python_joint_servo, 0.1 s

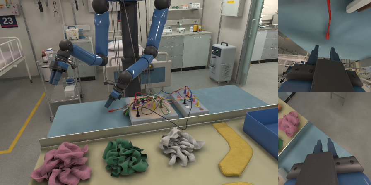R joints 42 3 122 0 -88 0, 432 -530 254, 45 -40 -80, -66 -75 0, 21. L joints -43 24 57 34 -69 107, 400 -243 60, -17 -55 -82, 96 -30 0, 40. Torso joints 837. Base. Camera 1483 -239 630, -89 17 -42, 20 98 -3
right.servo_j([0.729, 0.056, 2.127, 0.000, -1.540, -0.003])
right.gripper.move(0.021)
left.servo_j([-0.754, 0.424, 1.001, 0.591, -1.196, 1.869])
left.gripper.move(0.040)
torso.move(0.837)
base.move(0.000, 0.000, 0.000)

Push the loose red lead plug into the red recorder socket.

left.servo_j([-0.681, 0.377, 1.029, 0.730, -1.194, 1.746])
